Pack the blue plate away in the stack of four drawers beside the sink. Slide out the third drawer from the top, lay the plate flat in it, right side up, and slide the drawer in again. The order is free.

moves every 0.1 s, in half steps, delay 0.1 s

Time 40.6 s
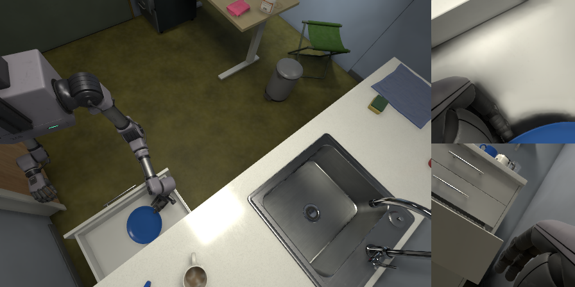C565 R309809303542577453539437432038t515520624i523573626m505573626r487573622l466574610e270724386 L445817284442544432471410466000t515461623i521448624m505448625r489451621l471449609e415752371

L496514496520500483500
L496518496523500480500
L496514493524500479500
L496510496523500480500
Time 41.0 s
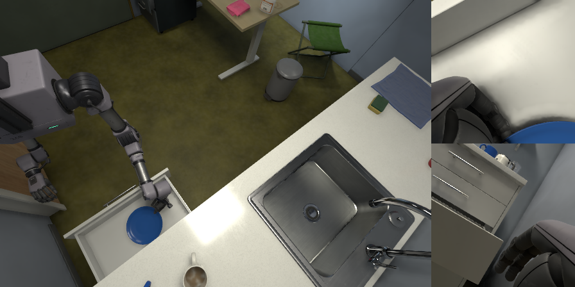C565 R309809302542577453539437432038t515520624i523573626m505573626r487573622l466574610e270724386 L444821283449561440460421453000t515460622i521447624m505448625r489450622l471449609e408753363

L497508497518500485500t505469483i498520490r500504498
L499506499514500489500
L499502499507500493500
hold
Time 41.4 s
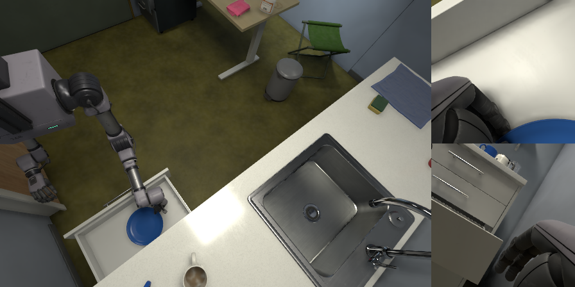C565 R309809302542577453539437432038t515520624i523573626m505573626r487573622l466574610e270724386 L444823283456574449452432444000t515459622i521446625m505447625r489449622l471449609e404753358

hold
hold
L501500501506500497500t503484493i499511495m500504498r500503499
L503498500509500494500t500501500i500501500m500501500r500501500
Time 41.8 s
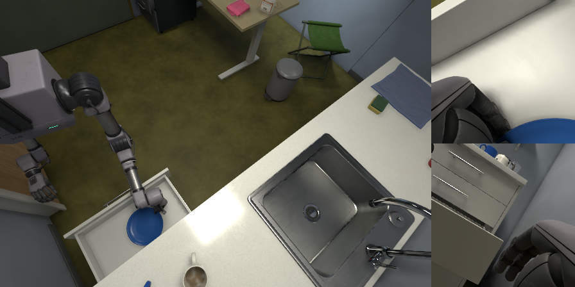C565 R309809303542577453539437432038t515520624i523573626m505573626r487573622l466574610e270724386 L444823283457574449452433443000t515459622i521446625m505447625r489449622l471449609e403753357

L500496497506500494500i500499500m500499500r500499500l500499500
L500496500506500494500
L501498501507500493500t500500499i500499499m500499499r500499499l500498500
L504496504506500494500m500499500r500499499l500498500
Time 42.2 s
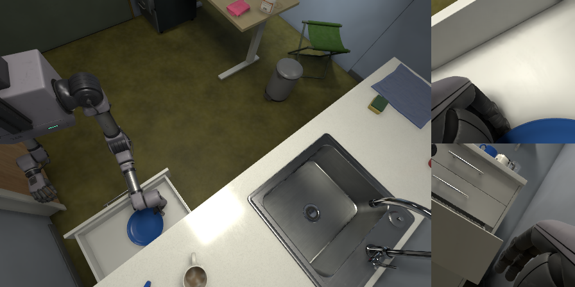C565 R309809302542577453539437432038t515520624i523573626m505573626r487573622l466574610e270724386 L444823283460579453449439440001t515461622i521444625m505446626r489447622l471449609e402752355

L511488514500500500500t500504500i500496500m500495500r500495500l499495500
L522476526496500504500t500509501i501492500m500491499r499489500l499493500
L521450524490500510500t500508502i501491500m500492499r499490499l498491500
L514424517484500515500i500495501m500495500r499493500
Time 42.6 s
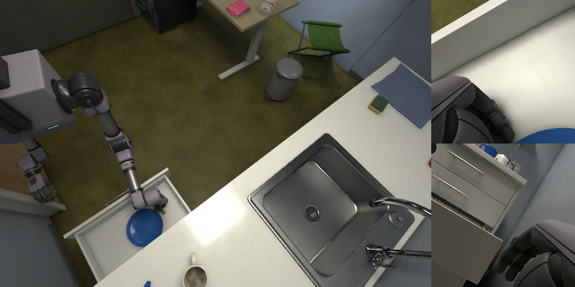C565 R309809302543577453539437432038t515520624i523573626m505573626r487573622l466574610e270724386 L447819287460578453449438440013t515466623i522439625m505439625r488440622l470443609e405753361

L511412511480500517500i500499501l499494500
L510414510480500517500t500501501l499496500
L507432510484502515500
L506452506489502511500
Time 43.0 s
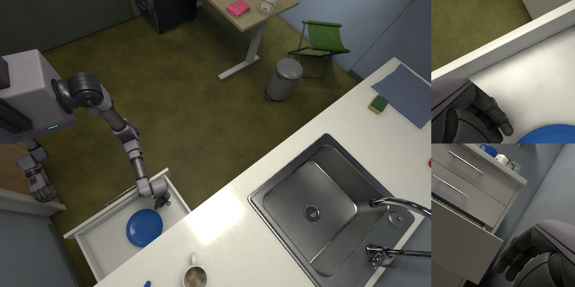C565 R309809302543577453539437432038t515520624i523573626m505573626r487573622l466574610e270724386 L449800289452566442457425450019t515470624i522436626m505436625r488435622l468436609e414752373

L501474501r500501500
L500492500497500503500
hold
L500500500
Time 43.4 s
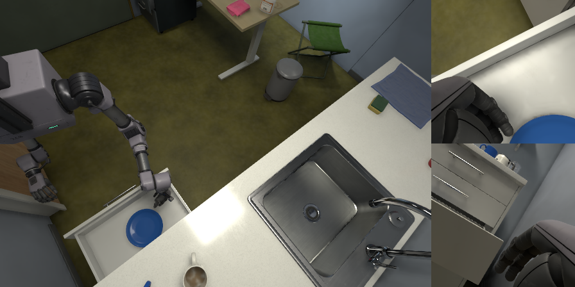C565 R309809302543577453539437432038t515520624i523573626m505573626r487573622l466574610e270724386 L449795290449562440460421453019t515470625i522436626m505436625r488436622l468435609e417752375

L500496503
L494478508496492504500
L487456518490484507500
L479444532484478510500
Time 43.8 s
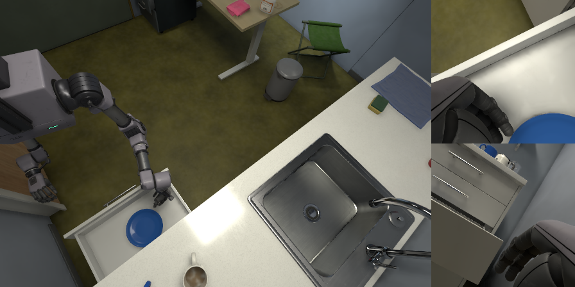C565 R309809302543577453539437432038t515520624i523573626m505573626r487573622l466574610e270724386 L449792291451559436464419453019t515470625i522436626m505436625r488436622l468435609e418751381

L469444545483474511500
L452460562482472510500
L439480572480470508500
L429494582480470508500
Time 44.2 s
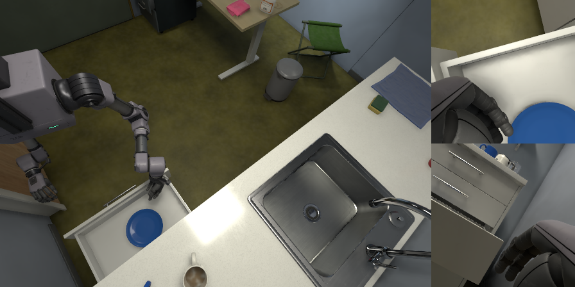C565 R309809302543577453539437432038t515520624i523573626m505573626r487573622l466574610e270724386 L441781301462547420478412458019t515470625i522436626m505436625r488436622l468435609e416745407

L426500584482472507500
L426502584482472507500
L429506582482472507500
L434524579483472506500
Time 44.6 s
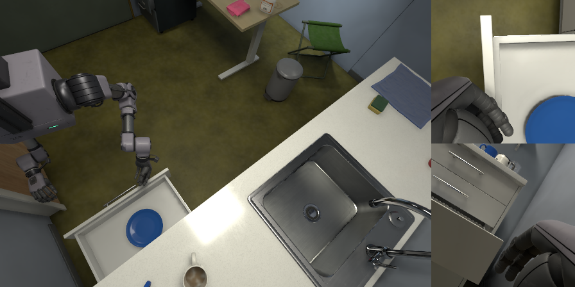C565 R309809303543577453539437432038t515520624i523573626m505573626r487573622l466574610e270724386 L425781319479533408491406468019t515470625i522436626m505436625r488436622l468435609e391732430

L443548568486476506500
L466576539491484503500
L490594510
L504602493
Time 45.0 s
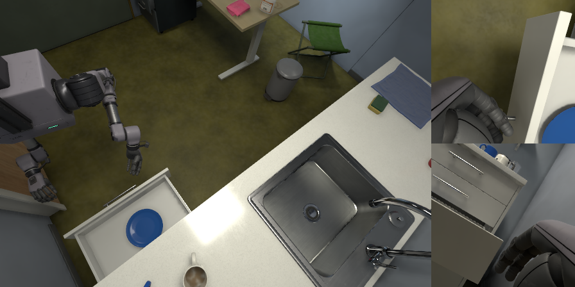C565 R308809303542577453539438432038t515520624i523573626m505573626r487573622l466574610e270724386 L416793330493525403498403475019t515470625i522436626m505436625r488436622l468435609e374726431

L511598486500500500500
L520570475
L530538462
L534516455
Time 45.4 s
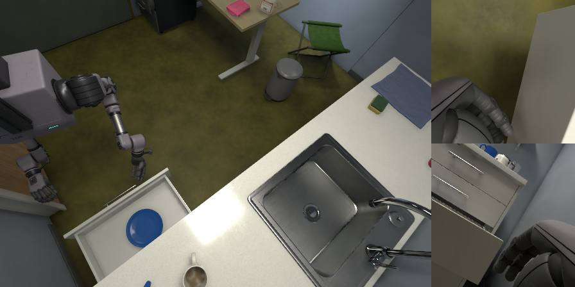C565 R309809303542577453539437432038t515520624i523573626m505573626r487573622l466574610e270724386 L419811326493524403498403476019t515470625i522436626m505436625r488436622l468435609e380735423

L537504452
L543498444
L556496425
L564496414t504500500
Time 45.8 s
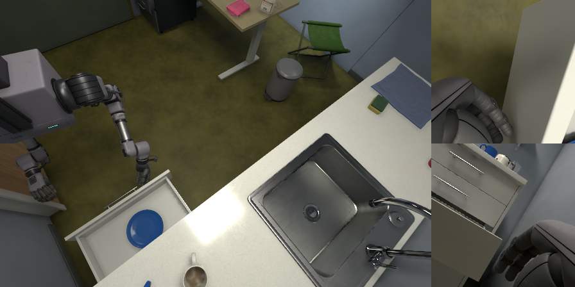C565 R308809304542577453539438432038t515520624i523573626m505573626r487573622l466574610e270724386 L427812316492525403499403475019t512470624i522436626m505436625r488436622l468435609e388743414

L566496413
L563496416
L563498418t504501501
L563498418t504501501
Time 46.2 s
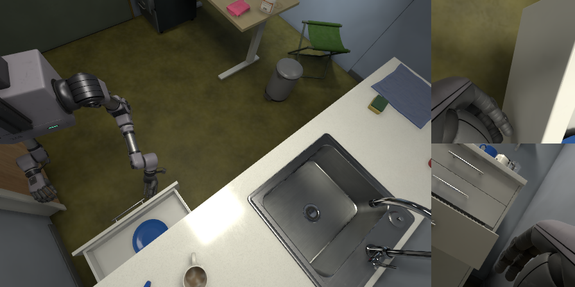C565 R309809303542577453539437432038t515520624i523573626m505573626r487573622l466574610e270724386 L440812298492524403498403476019t513470624i522436626m505436625r488436622l468435609e399750400

L561498417
L563496416t505500500
L561496417
L561498420
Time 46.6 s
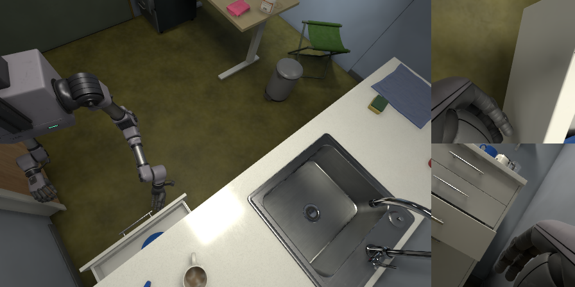C565 R309809303542577453539437432038t515520624i523573626m505573626r487573622l466574610e270724386 L453812282492524403498403476019t514470624i522436626m505436625r488436622l468435609e409753382

L560498424t504501500
L553498431
L546498441
L541498448
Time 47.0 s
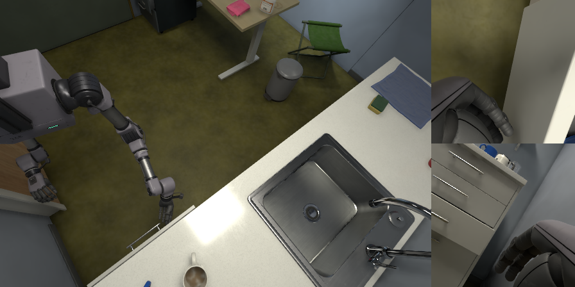C565 R309809303542577453539437432038t515520624i523573626m505573626r487573622l466574610e270724386 L465812266492524403498403476019t516470624i522436626m505436625r488436622l468435609e417751366

L538498451
L536496454
L534496458
L527498465t503500501
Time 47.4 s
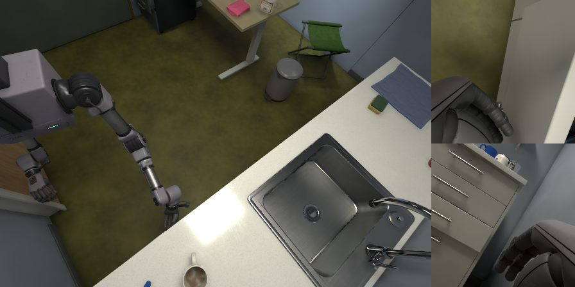C565 R309809303542577453539437432038t515520624i523573626m505573626r487573622l466574610e270724386 L472812257492524403498403476019t516470624i522436626m505436625r488436622l468435609e423748353

L523498472
L517498477
L516500482
L507502490t498500500
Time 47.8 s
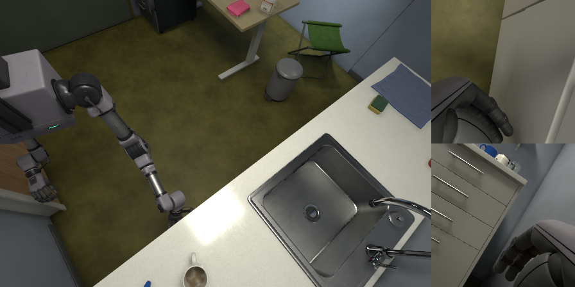C565 R309809302543577453539437432038t515520624i523573626m505573626r487573622l466574610e270724386 L477812251492524403498403476019t517470625i522436626m505436625r488436622l468435609e426745347

hold
hold
hold
L491490514t502502500m500499500r500499500l500499500
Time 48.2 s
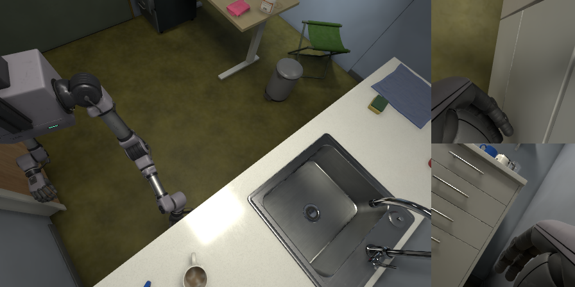C565 R309809303542577453539437432038t515520624i523573626m505573626r487573622l466574610e270724386 L477812251492525403498403476018t514469625i522436626m505436625r488436622l468435609e427744346

L480482537t502506500i500496500m500496500r500495500l499496500
L469478559t500509500i501493500m500492500r499492500l498493500
L463474573t499510500i501490500m500490500r499490500l498490500
L461472578t499511500i501489500m500489500r499489500l498490500
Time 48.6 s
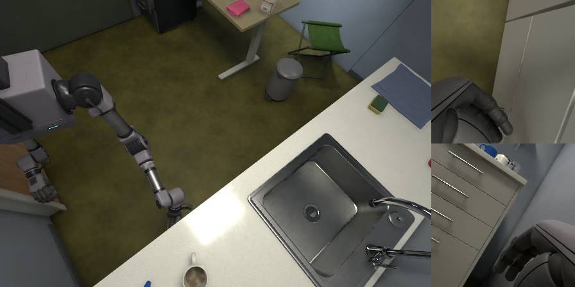C565 R309809302543577453539437432038t515520624i523573626m505573626r487573622l466574610e270724386 L472808260493525403498403475030t515476625i522431626m505430625r487430622l467430609e421750363

L464474569t500511500i501489500m500489500r499489500l498491500
L471478554t500511500i501489500m500489500r499489500l498492500
L481484538l499495500
L490492518l499497500
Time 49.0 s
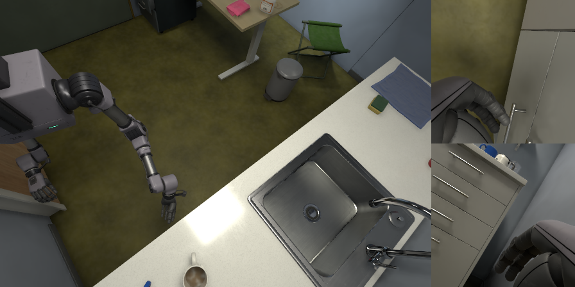C565 R309809303543577453539437432038t515520624i523573626m505573626r487573622l466574610e270724386 L466803273493525403498403475057t515489625i524417626m505417625r486417622l465418610e418751378

L497496506l499497500
L500500500
L500500500
hold
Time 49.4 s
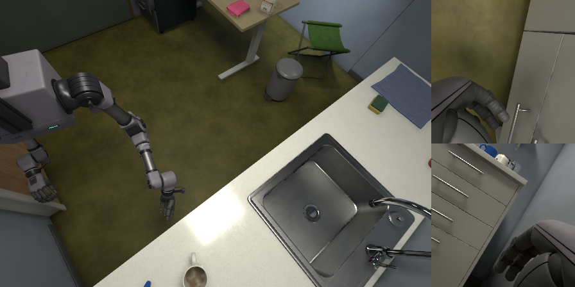C565 R309809302543577453539437432038t515520624i523573626m505573626r487573622l466574610e270724386 L465802275493525403498403475062t515492625i524415626m505415625r486415622l464414609e418751380

hold
hold
hold
hold
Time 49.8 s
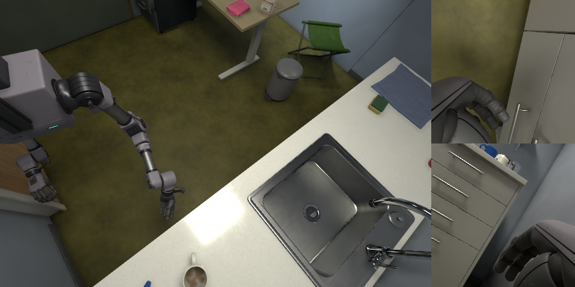C565 R309809302542577453539437432038t515520624i523573626m505573626r487573622l466574610e270724386 L465802275493525403498403475062t515492625i524415626m505415625r486415622l464414609e418751380

hold
hold
hold
hold
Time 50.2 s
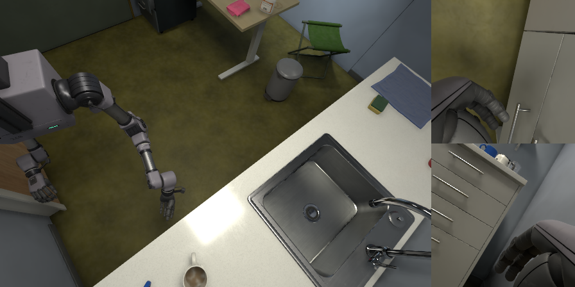C565 R309809302542577453539437432038t515520624i523573626m505573626r487573622l466574610e270724386 L465802275493525403498403475062t515492625i524415626m505415625r486415622l464414609e418751380

hold
hold
hold
hold
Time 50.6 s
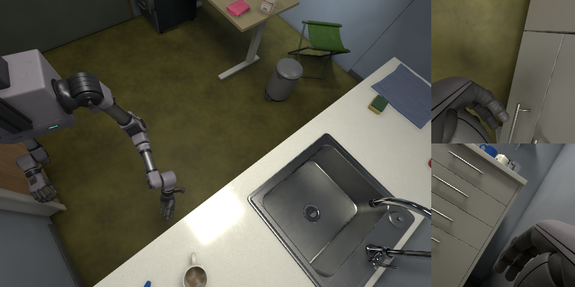C565 R309809302542577453539437432038t515520624i523573626m505573626r487573622l466574610e270724386 L465802275493525403498403475062t515492625i524415626m505415625r486415622l464414609e418751380

done
